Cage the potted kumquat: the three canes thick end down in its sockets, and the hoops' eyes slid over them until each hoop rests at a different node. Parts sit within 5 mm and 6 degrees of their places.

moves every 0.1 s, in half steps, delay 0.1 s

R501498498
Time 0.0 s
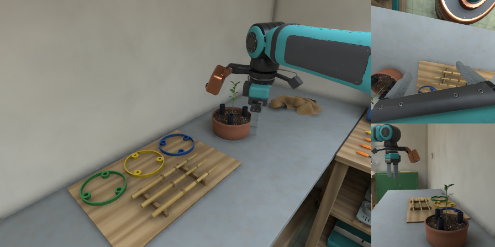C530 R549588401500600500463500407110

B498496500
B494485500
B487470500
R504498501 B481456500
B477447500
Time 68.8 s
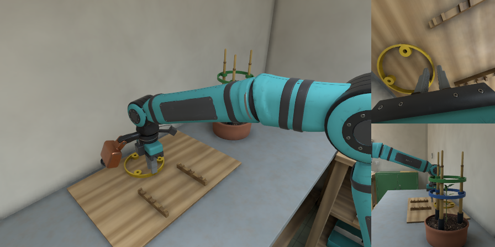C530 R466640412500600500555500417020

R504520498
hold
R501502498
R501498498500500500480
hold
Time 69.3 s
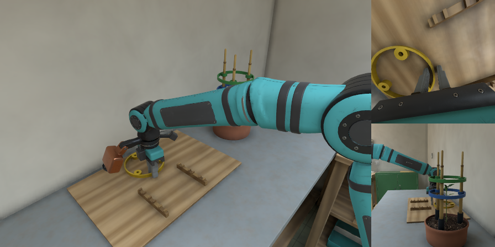C530 R467645412500600500555500417020

hold
hold
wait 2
R500484497
R501468498
R511448506
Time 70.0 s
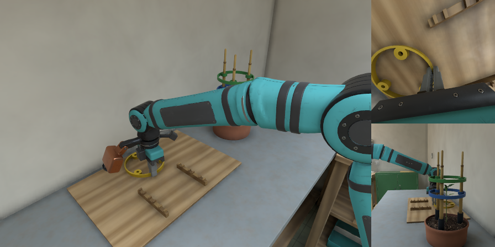C530 R466644412500600499555499417004

R524430515
R540412527
R551394538
R561386542
R567382544501502498500
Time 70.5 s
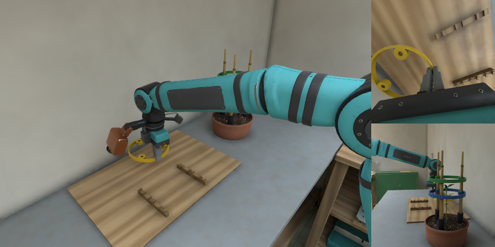C530 R473628417500600499555500417004

R569382541
R572380541
R573382539500502500500
R575382536
R575382533500502500500
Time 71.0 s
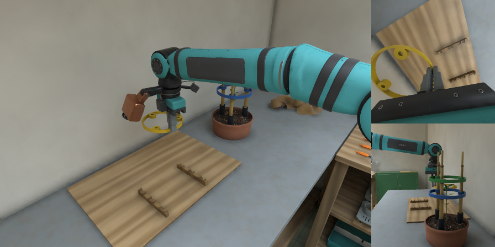C530 R487604426500600499554500416004

R576382532501502498500
R577382530501502498500
R580382527
R582382524500502500500
R583384522
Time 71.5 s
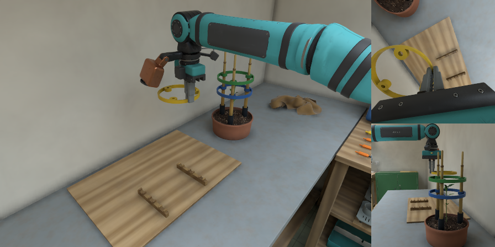C530 R503581433500600500553500415004

R586388522
R589390524501502498500
R595396526
R599402531501504498500
R605416540
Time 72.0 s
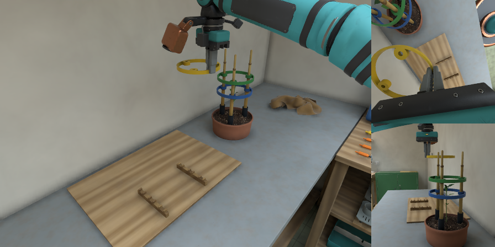C530 R521558439500600500552500415004

R608430553
R609448568
R605466583
R601482595
R595494600
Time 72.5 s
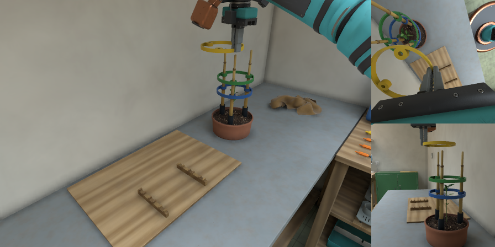C530 R542546452500600499551500414004

R585502600
R572506591
R553510569
R534514548
R518518523
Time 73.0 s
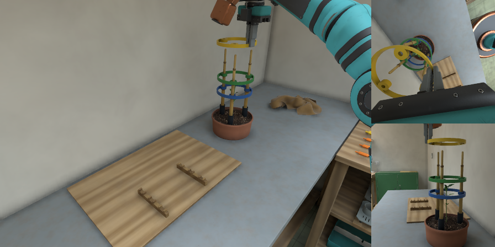C530 R557547471500600499551499414004

R508522509
R504518501
hold
hold
hold
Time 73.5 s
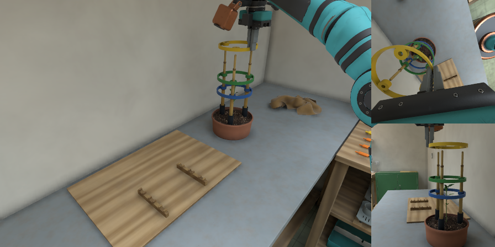C530 R559551473500600500551500414004

hold
R501506496
R499514494
R499520494
R501522496
R502530497
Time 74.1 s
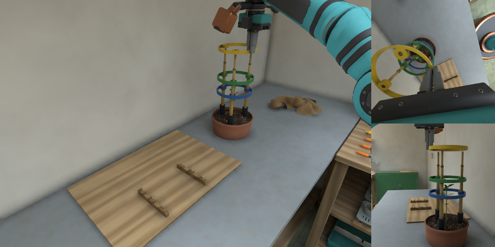C530 R559554473500600500551500414004

R502540497
R502552497
R501560496
R501554496
R500542497
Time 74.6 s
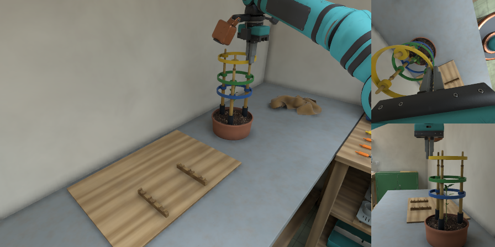C530 R559566473500600500551499414004

R501522498
R502508497
hold
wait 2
R501498498500502500516
hold
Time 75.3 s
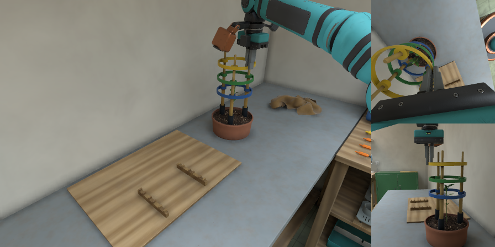C530 R559569473500600500551500414004

hold
hold
hold
hold
R501496496
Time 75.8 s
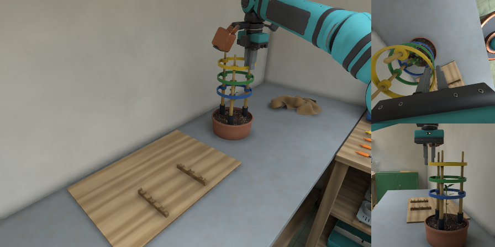C530 R559569473500600500550500414020

hold
R501494496
R502484497
R502470497
R504446488
R509428474
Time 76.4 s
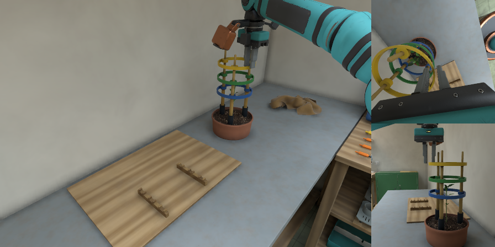C530 R559566473500600500550500414020

R521412448
R533410425
R541420408
R542436407
R534454423
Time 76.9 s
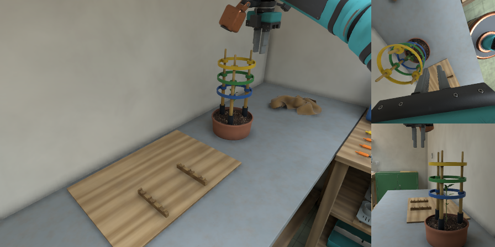C530 R564550461500600500550500414020

R525466446
R514480471
hold
hold
hold
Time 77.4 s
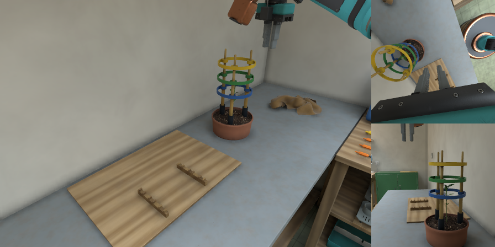C530 R568545453500600500550500414020

hold
hold
hold
R501496496
hold
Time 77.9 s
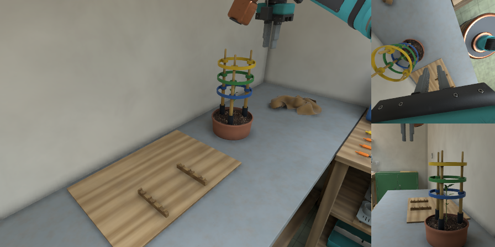C530 R568545453500600500550500414020

hold
hold
hold
hold
hold
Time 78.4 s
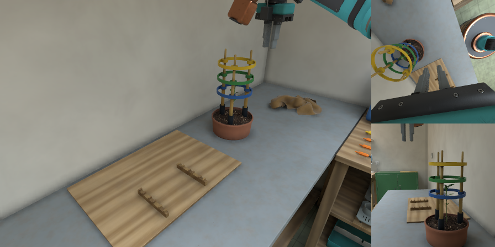C530 R568545453500600500550500414020

done
